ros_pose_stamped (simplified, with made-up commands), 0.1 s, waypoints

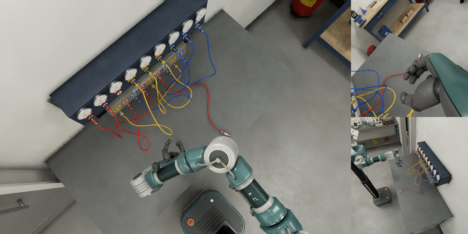R 552 -131 296, 62 -65 -44, -78 -56 -28, 24, tips 15 27 124, 24 66 125, 6 66 125, -10 40 66, -21 39 59. Base. Camera 457 -53 1322, 16 -15 -97, -69 -72 0
pose: {position: {x: 0.5518, y: -0.1313, z: 0.2962}, orientation: {x: 0.718, y: -0.453, z: 0.513, w: 0.130}}
gripper: {position: 0.0241}
thumb: {thumb_x: 0.0154, thumb_y: 0.0272, thumb_z: 0.1243}
index: {index_x: 0.0241, index_y: 0.0663, index_z: 0.1252}
middle: {middle_x: 0.0065, middle_y: 0.0663, middle_z: 0.1248}
ring: {ring_x: -0.0101, ring_y: 0.0398, ring_z: 0.0658}
little: {little_x: -0.0212, little_y: 0.0394, little_z: 0.0592}
base: {forward: 0.0000, left: 0.0000, turn_left: 0.000}

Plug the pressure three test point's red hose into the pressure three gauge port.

pose: {position: {x: 0.5269, y: -0.1898, z: 0.2476}, orientation: {x: 0.636, y: -0.665, z: 0.332, w: 0.208}}
gripper: {position: 0.0245}
index: {index_x: 0.0241, index_y: 0.0664, index_z: 0.1252}
ring: {ring_x: -0.0102, ring_y: 0.0397, ring_z: 0.0659}
little: {little_x: -0.0215, little_y: 0.0394, little_z: 0.0586}
base: {forward: 0.0009, left: 0.0004, turn_left: 0.000}
